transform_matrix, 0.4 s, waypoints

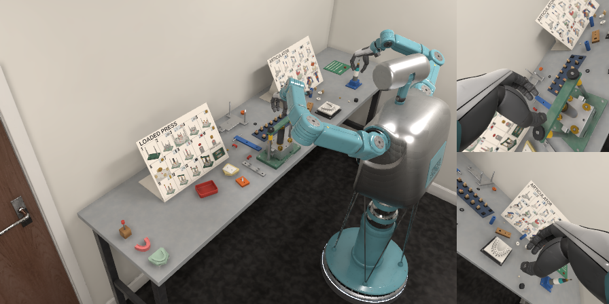R 427 -352 297, 0 0 -100, 100 0 0, 28, tips 15 25 124, 23 69 125, 7 68 126. L 524 209 273, 1 0 -100, -93 37 0, 40, tips 15 -19 124, 24 -74 125, 6 -74 125. Base. Camera -358 1575 1388, 50 -57 -64, -75 -66 0
right matrix: -0.003 1.000 0.001 0.427 1.000 0.003 -0.002 -0.352 -0.002 0.001 -1.000 0.297; gripper: 0.028; thumb: 0.015 0.025 0.124; index: 0.023 0.069 0.125; middle: 0.007 0.068 0.126
left matrix: -0.368 -0.930 0.006 0.524 -0.930 0.368 0.003 0.209 -0.004 -0.004 -1.000 0.273; gripper: 0.040; thumb: 0.015 -0.019 0.124; index: 0.024 -0.074 0.125; middle: 0.006 -0.074 0.125
base: 0.000 0.000 0.000

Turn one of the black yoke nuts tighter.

right matrix: -0.003 1.000 0.001 0.427 1.000 0.003 -0.002 -0.353 -0.002 0.001 -1.000 0.297; thumb: 0.015 0.026 0.124
left matrix: 0.124 -0.992 0.002 0.523 -0.992 -0.124 -0.001 0.160 0.002 -0.002 -1.000 0.273; index: 0.024 -0.074 0.126
